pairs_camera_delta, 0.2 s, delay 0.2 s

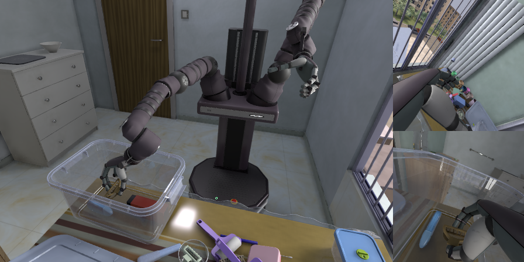R -310 218 847, -19 93 30, -90 -29 34, 37, tips 15 12 140, 23 64 141, 6 65 141, -9 33 64, -23 33 57. L 294 -172 732, -83 46 -33, -55 -57 61, 114, tips 15 24 137, 21 -109 141, 4 -109 141, -13 -110 136, -28 -111 118. Camera 688, 2 -86 -51

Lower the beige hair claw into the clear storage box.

R: position x=-1 y=+30 z=+17 rotation rx=-0.1 ry=+0.0 rz=+0.0 grip=-15 thumb thumb_x=+0 thumb_y=+3 thumb_z=+0 index index_x=+0 index_y=-2 index_z=-1 middle middle_x=+0 middle_y=-2 middle_z=-1 ring ring_x=+0 ring_y=+0 ring_z=+1 little little_x=+0 little_y=-1 little_z=+1 | L: position x=+0 y=+0 z=+0 rotation rx=+0.0 ry=+0.0 rz=+0.0
